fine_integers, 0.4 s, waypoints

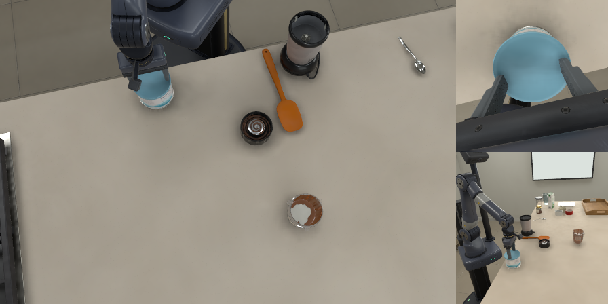R 358 174 994, 1 0 -100, 71 -71 0, 75. Camera 651 597 1943, -23 -14 -96, -53 85 0
35761,17437,99426,-29001,-12046,-115,7498

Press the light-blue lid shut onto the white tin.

35747,17393,100989,-29016,-12055,-125,7500
